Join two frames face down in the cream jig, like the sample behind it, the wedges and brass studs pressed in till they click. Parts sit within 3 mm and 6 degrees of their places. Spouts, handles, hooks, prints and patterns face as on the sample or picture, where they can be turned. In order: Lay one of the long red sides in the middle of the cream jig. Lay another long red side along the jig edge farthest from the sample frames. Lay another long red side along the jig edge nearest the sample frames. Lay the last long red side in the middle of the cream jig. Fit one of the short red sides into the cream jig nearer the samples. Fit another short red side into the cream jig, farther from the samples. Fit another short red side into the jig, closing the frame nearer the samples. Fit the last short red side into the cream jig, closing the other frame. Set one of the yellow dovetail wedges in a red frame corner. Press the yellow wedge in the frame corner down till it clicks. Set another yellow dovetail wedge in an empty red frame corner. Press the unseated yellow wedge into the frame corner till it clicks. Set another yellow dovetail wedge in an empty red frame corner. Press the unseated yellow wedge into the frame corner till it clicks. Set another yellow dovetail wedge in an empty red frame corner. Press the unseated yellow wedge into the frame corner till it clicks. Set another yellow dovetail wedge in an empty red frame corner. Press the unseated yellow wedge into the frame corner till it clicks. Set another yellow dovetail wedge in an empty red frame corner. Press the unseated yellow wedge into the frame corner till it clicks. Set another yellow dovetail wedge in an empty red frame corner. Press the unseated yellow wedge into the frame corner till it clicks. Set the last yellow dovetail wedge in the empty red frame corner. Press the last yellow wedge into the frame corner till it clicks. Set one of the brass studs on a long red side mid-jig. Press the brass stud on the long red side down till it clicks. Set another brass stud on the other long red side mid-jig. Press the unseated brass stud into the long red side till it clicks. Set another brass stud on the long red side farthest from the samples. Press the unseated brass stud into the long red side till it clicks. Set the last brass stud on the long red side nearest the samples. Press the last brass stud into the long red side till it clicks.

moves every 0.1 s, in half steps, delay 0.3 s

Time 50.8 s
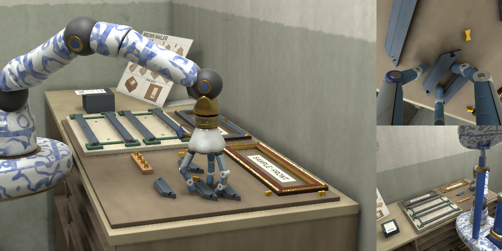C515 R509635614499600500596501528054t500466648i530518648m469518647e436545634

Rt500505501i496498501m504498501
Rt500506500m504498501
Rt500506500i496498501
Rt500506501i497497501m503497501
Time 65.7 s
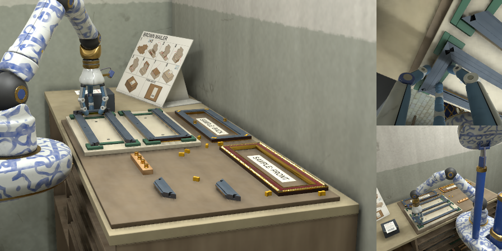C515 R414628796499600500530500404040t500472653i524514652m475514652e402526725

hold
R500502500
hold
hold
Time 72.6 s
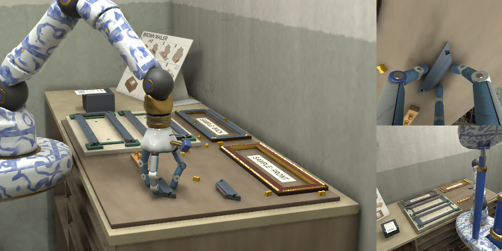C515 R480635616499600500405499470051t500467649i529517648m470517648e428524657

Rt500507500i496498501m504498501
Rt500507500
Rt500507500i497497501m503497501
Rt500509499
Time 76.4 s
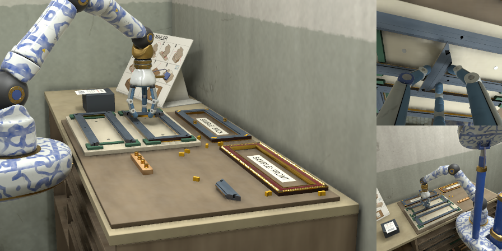C515 R460624777499600499504499400040t500473652i524514652m475514652e417530719

R487502599503476500500
R493502565503484500500
R497504534
R500502513501498498500
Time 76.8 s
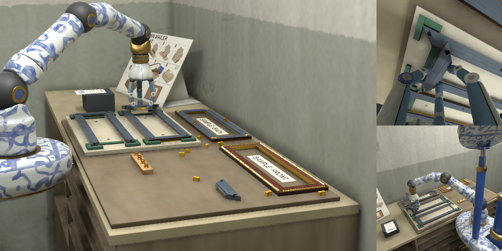C515 R456624803499600499525499403040t500473652i524514652m475514652e417549736

hold
hold
hold
hold
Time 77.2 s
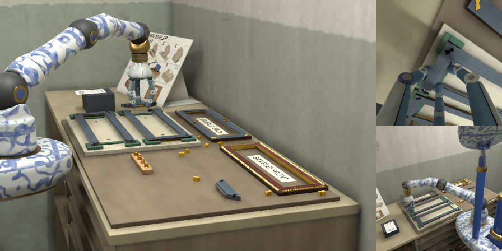C515 R455625810500600499530499405040t500473652i524514652m475514652e417555740

R501510498503500500500
R501520498
R501514498
R501506498500502500500
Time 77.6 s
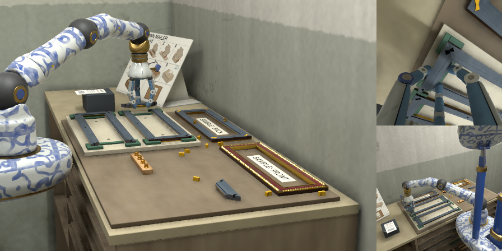C515 R456625810500600499530500405040t500473652i524514652m475514652e417554739

R502502494
hold
R501502496
R500506497
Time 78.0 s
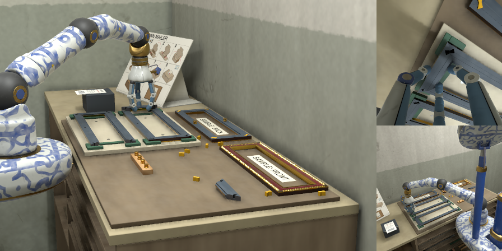C515 R456628810500600500529500404040t500473652i524514652m475514652e417553739

R500508500
R499508502
hold
hold
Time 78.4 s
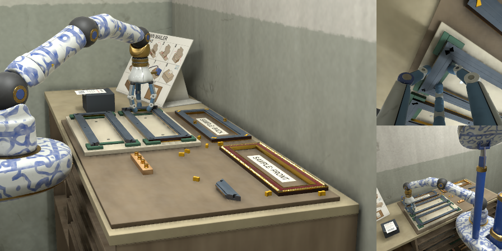C515 R456629809500600500529500404040t500473652i524514652m475514652e418553738

Rt500507498i498495499m501495499
Rt500502500i499498500m500498500
Rt500499500i501500500m499500500
Ri501501500m499501500
Rt500499499i502501500m498501500
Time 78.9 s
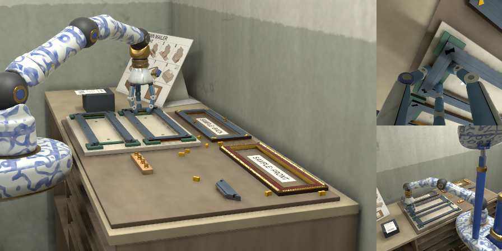C515 R456630809500600500529500404040t500472652i524514652m475514652e417553739

Rt500498499i503501499m497501499
Rt500496498i504502499m496502499
Rt500498497i503501497m497501497
Rt500497496i504502496m496502496
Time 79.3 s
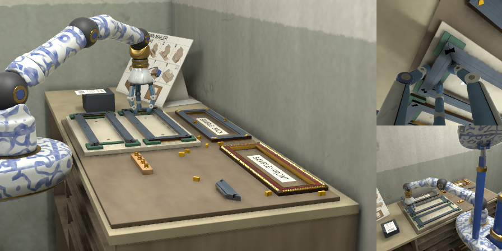C515 R456630809500600500529500404044t500470652i526515651m474515651e417553739

Rt500495497i505503497m495503497
Rt500496498i503502498m497502498
Rt500499499m499500499
hold
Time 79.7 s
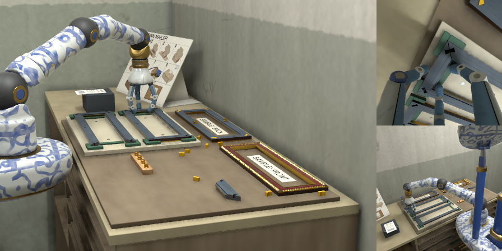C515 R456630809500600500529500404053t500466648i530517648m470517647e418553738

R500492500i499500500m501500500
R501484498m501500500
R503480490500502500500
R509482474500506500500
R519488443500512500500
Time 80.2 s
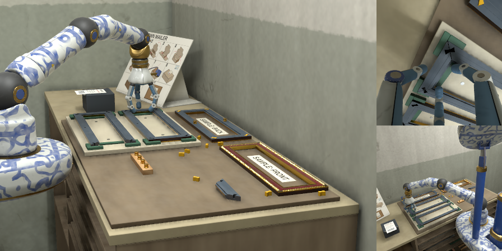C515 R456629809500600500529500404055t500464647i531518647m469518647e417553738

R529494412500520500500
R537496387500526500500e512424427
R539498379500528500500e512434424
R540500372499530502500e506442427
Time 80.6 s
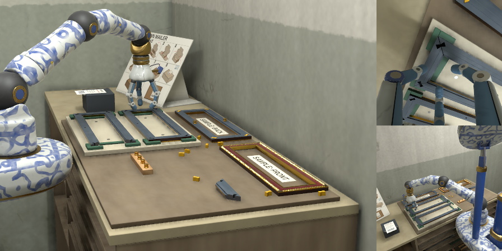C515 R459626801500600500523500403054t500464647i530518647m469518647e418542730

R540500372499530502500e503450434
R540500374499530502500e502458439
R543500371499530502500e502466442
R543500374499528502500e502472444
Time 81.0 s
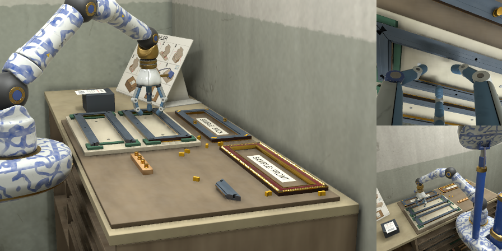C515 R467626774500600501501501400054t500464647i530518647m470518647e420528714

R543498374497528500500e502478447
R541498373497530500500
R541500373499530502500
R542500376500530500500
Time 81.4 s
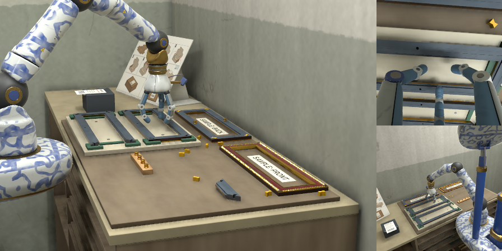C515 R476626746500600501479501402054t500464647i530518647m470518647e420521701

R542500376498530499500
R541500373497530500500
R541500373499528502500
R540500374500528500500
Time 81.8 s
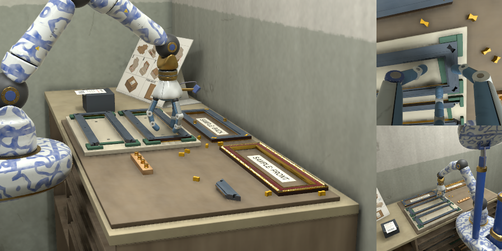C515 R485626718500600501457501410054t500464647i530518647m470518647e421519691

R541498373500530500500e523510454
R541498373499530502500e527516452
R542500376497530500500
R540500374498530499500
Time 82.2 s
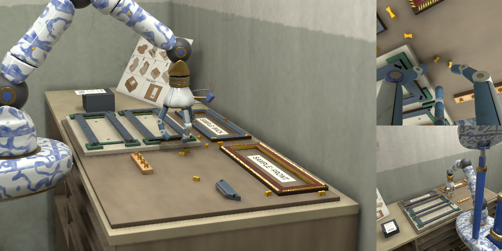C515 R494625691500600501438501421054t500464647i530518647m470518647e426520682

R541500373498530499500
R543500371498530499500
R541500373500528500500
R540500374500528500500
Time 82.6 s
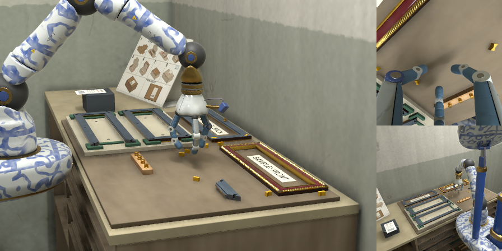C515 R503625663499600501422500438054t500464647i530518647m470518647e433526672

R542500376498530499500
R539500382498528499500
R534502390498526499500
R525510417498520499500
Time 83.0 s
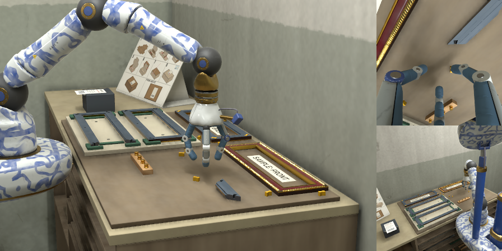C515 R512625635499600501410499456054t500464647i530518647m470518647e442538660

R518520450498512499500
R509522476
R504520493
R500510500
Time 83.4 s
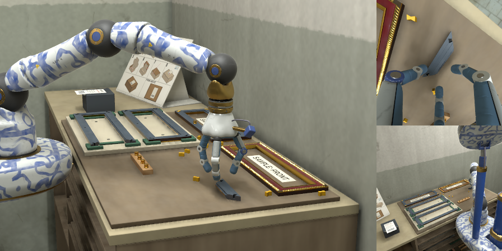C515 R518627614499600501404499472054t500464647i530518647m470518647e448552649

hold
hold
R500500500
R500502500t500499500i502501500m498501500
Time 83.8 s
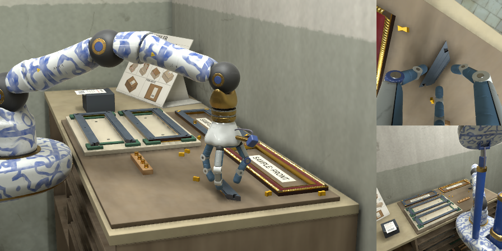C515 R519630612499600501404499473054t500464647i530518647m470518647e448554649

R499512502
R499520502498500499500
R500520500t500499500i501500500
R500514500
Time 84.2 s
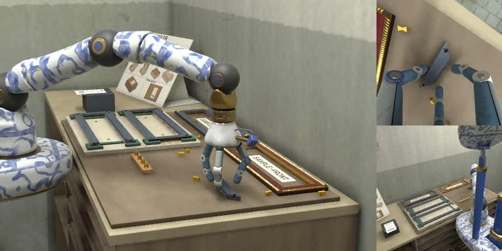C515 R519632613499600501404499473057t500464647i531519647m468518647e448554649

R500508500
hold
hold
Rt500508500i495497500m505497500
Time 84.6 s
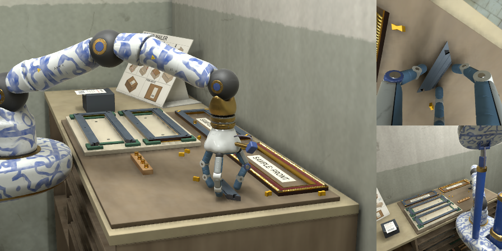C515 R519635613500600500404500473058t500463647i532519647m468519647e448554649

Rt500504502i497498501m503498501
Rt500504502i497498501m503498501
Rt500504502i497498501m503498501
Ri496498501m504498501
Rt500505501
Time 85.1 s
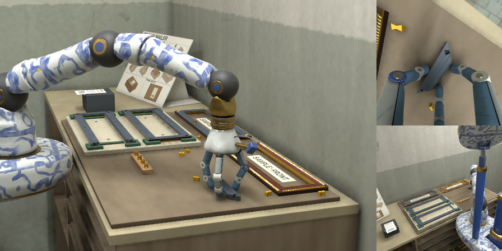C515 R519635613500600500404500473050t500468648i529517648m471517647e448554649

Rt500505501i496498501m504498501
Rt500505501
Rt500505501i497497501m503497501
Rt500506500i497496501m503496501
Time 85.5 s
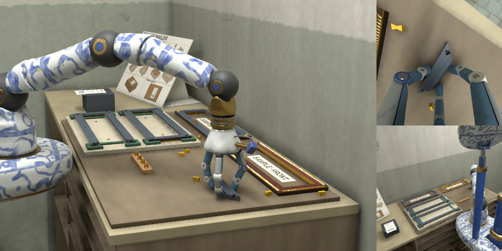C515 R519635613500600500404500473043t500472650i526516649m474516649e448554649

Rt500508499i498495501
Rm502495501
R500500500i498494500m501494500
R500490500i497493499m502493500
R500478500
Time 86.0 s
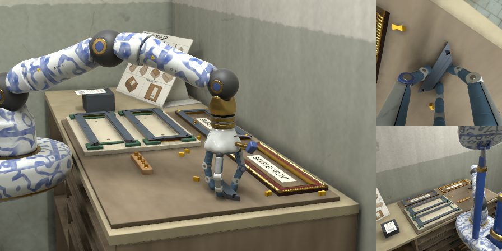C515 R519635613500600500404500473040t500473652i524515651m476515651e448554649

R499464502
R496456505500494500500
R487460515500478500500e482462503
R476472529500456500500
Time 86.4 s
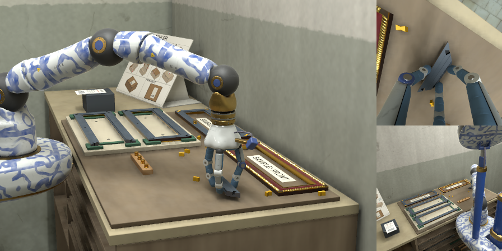C515 R519630613500600500404500473040t500472653i524514652m476514652e448553649

R460484548500432500500
R450494560500412503500
R445498566500404503500
R444500567500400500500
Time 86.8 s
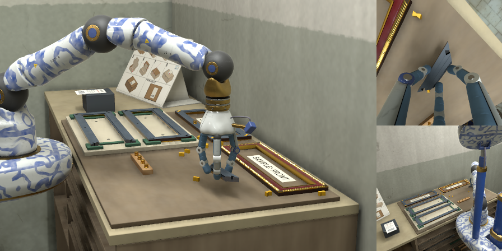C515 R514624619500600500417500444040t500472653i524514652m476514652e442541652

R442498569500398500500
R441498568500400503500
R442500566500400503500
R442500569500398503500
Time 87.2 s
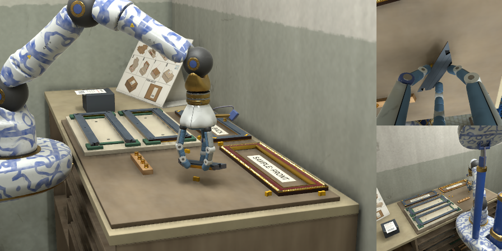C515 R502624634501600499478499403040t500472653i524514652m476514652e431526657

R442500569500398503500e453466503
R442500569500400503500
R442498566502400501500
R442498569502398501500
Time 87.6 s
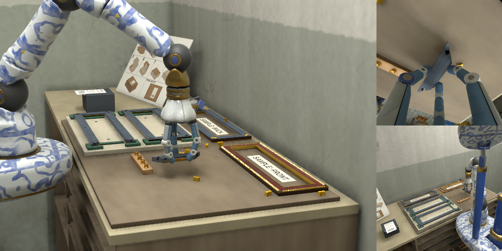C515 R489624649500600499551499414040t500472653i524514652m476514652e420518660

R444500567500400503500
R444500567500400503500
R442500569500398503500
R442500569500398503500
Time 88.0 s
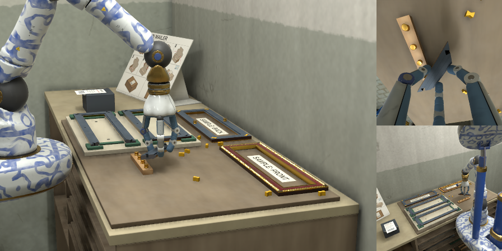C515 R476624664501600499596499473040t500472653i524514652m476514652e411512662

R444500567502400501500
R444498567502400501500
R444498567500400503500
R444500567500400503500e473492511
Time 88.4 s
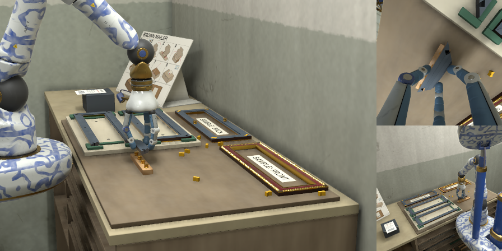C515 R464624679501600499588500548040t500472653i524514652m476514652e403508666

R444500567502400501500e474492512
R444500567502400501500
R447500563502408501500
R456502552502422501500
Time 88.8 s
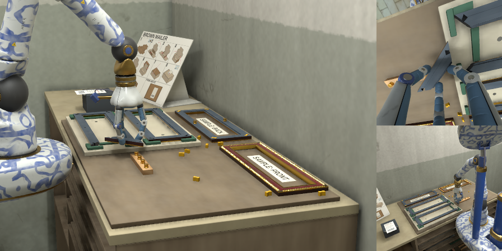C515 R451623694501600500531500595040t500472653i524514652m476514652e396505670

R472502534502450501500
R487502518502474501500
R496502507502490501500
hold
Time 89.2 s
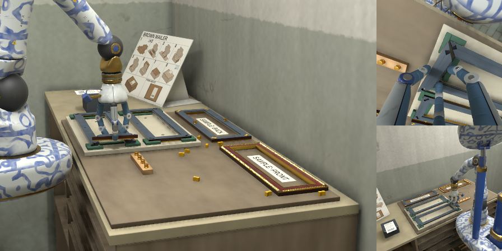C515 R442624705501600500475500597040t500472653i524514652m476514652e392504673

hold
hold
R500510500
R498518499498500499500
R499516502
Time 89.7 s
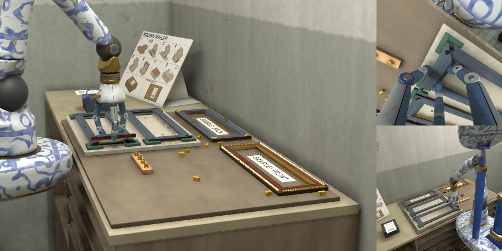C515 R441624706500600501470499595040t500472653i524514652m476514652e392504673

hold
R499502504
R498500506
R499504504
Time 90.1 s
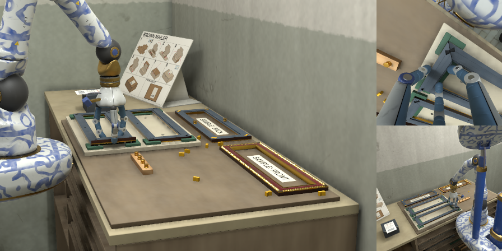C515 R441627706501600500470500595040t500472653i524514652m476514652e395505673

R500506500
R501508498
R498508499
R498506499
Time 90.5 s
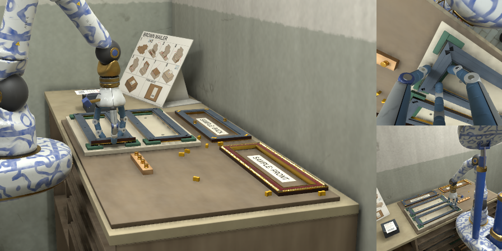C515 R441628707501600500470500595040t500472653i524514652m476514652e397506672

hold
hold
Rt500504499i499497500m501497500
Rt500499500i499500500m500499500
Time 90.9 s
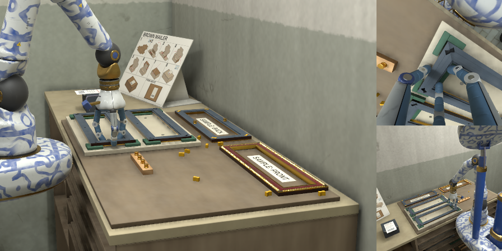C515 R441629707501600500470500595040t500472653i524514651m476514652e398506672

Ri501501500m499501500
Rt500499500i502501500m498501500
Rt500499499i503501499m497501499
Rt500498499i504502500m496502500
Rt500498497i504502498m497502498
Rt500498496i505503496m497502496
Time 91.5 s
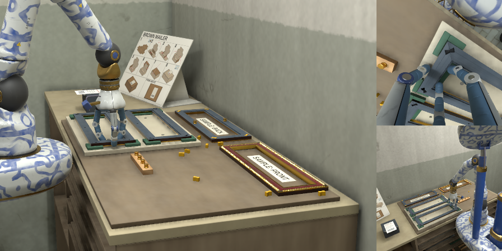C515 R441629707501600500470500595042t500470653i524515651m475514652e398506672

Rt500496496i506503496m495503496
Rt500495497i506503498m495503497
Rt500497498i502501499m498501498
Rm500500499
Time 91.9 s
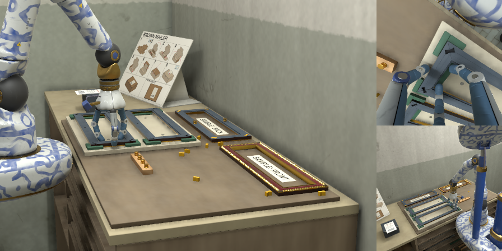C515 R441629707501600500470500595049t500468649i528517648m472516649e398506672

R500490500t500501500i498499500
R501470498t500501500
R500468500
R499484502
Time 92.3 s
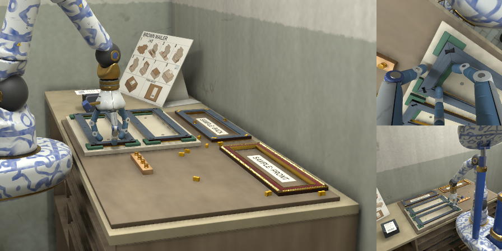C515 R441629707501600500470500595056t500464647i532518647m469518646e397506672

hold
hold
hold
R510500498500508500500t500506500i495497500m505498500
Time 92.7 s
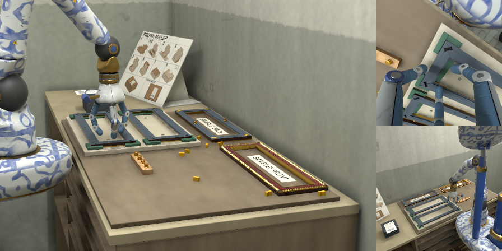C515 R441624707501600500470500595054t500465647i530518647m469518646e392504674

R525500495500520500500t500511500i490494500m509495500
R556500492500544500500t500511500m510494500
R586500488500570500500t500503499i495497498m504497499
R609500485500588500500t500502500i498499500m501499500
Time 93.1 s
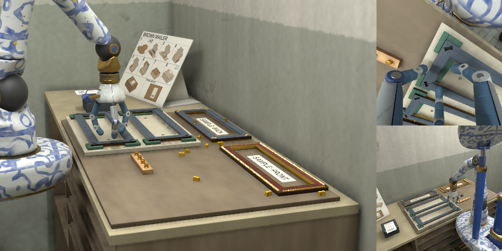C515 R443624706501600500474500597049t500468647i528516647m471517646e394505673

R622500482500598500500t500501500i499499500m501500500
R625502482501602498500t500505499i495497499m505497499
R628502482500604497500t500501500i499499500m501499500e577544502
R622502482500600497500t500501500i498499500m501499500
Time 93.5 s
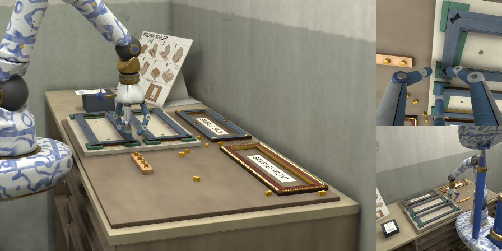C515 R462624704499600500528500596034t500475646i521512646m478513646e411511670

R611504483500592497500t500499501i502501501m500500501
R584512490500570497500
R555522494500544497500i501501500
R527526496500522497500
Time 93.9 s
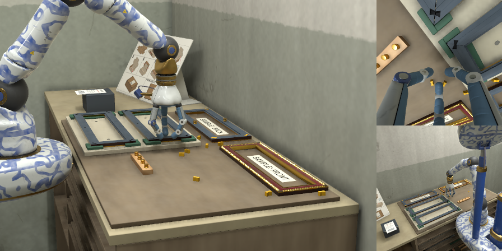C515 R489625699499600500586501550028t500478646i519511646m480511646e427521671

R507522498
R502512501
hold
hold
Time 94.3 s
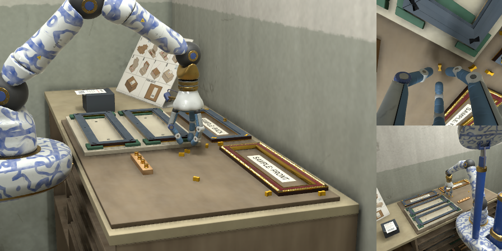C515 R499630698499600499597501523030t500477647i520511647m480511647e433526673

hold
R497510500t500506500i496498500m505498500
R497522500502498501500
R500522500t500506500i496497500m505497500
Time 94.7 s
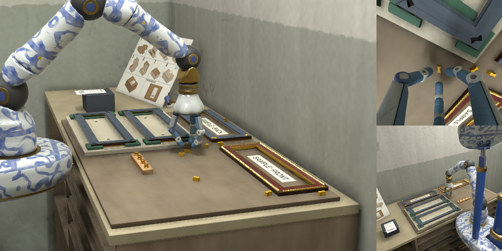C515 R499631698500600499597500523030t500477647i520512646m480511647e433526673

R500514500t500506500i496497500m505497500
R500506500t500506500i496497500m505497500
Rt500506500i496498500m505497500
Rt500506500i495498500m505497500
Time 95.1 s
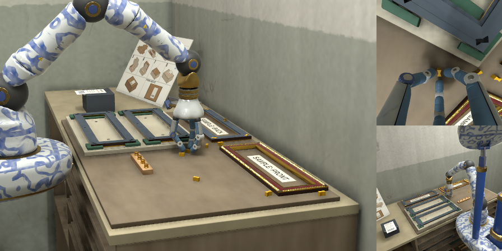C515 R499635698499600500597501524017t500485647i515509647m486508647e435528673

Rt500506500i495498500m505497500
Ri495497500m505497500
Rt500502499i498498499m503498499
Rt500505497i494496496m507496496
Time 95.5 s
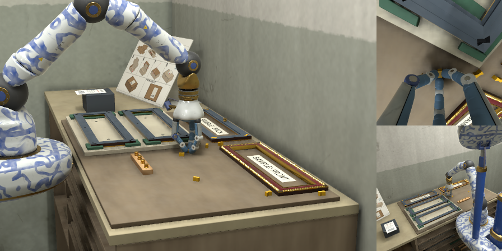C515 R499635698499600500597501524005t500491647i511507647m491505647e435528673

Rt500508495i491494494m510494493
Rm509495494
hold
R500498500
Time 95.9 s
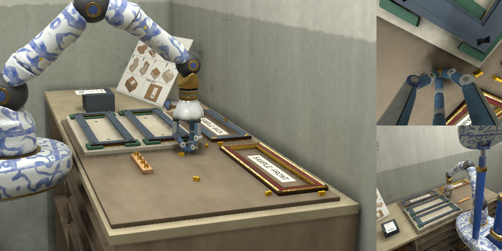C515 R499635698499600500597501524003t500492647i510506647m493504647e435528673

R500490500m508495495
R500478500
R499464502
R495458506
